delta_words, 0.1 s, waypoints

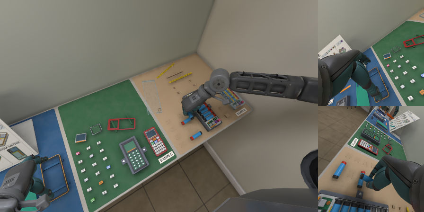R 193 614 312, 14 99 5, -94 15 -32, 4, tips 15 34 125, 16 61 125, 7 45 63, -11 43 56. L -319 519 24, -1 100 0, 51 0 -86, 96, tips 15 12 123, 21 -106 124, 4 -106 125, -13 -107 122. Base. Camera 1499, 6 87 49, 100 -7 0

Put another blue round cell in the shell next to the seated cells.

R right 8 away 13 tipaway 1 cw 12 tipright 1 close 4t502518494i502483494m500500500r500500500 L right 0 tipaway 0 B500500500
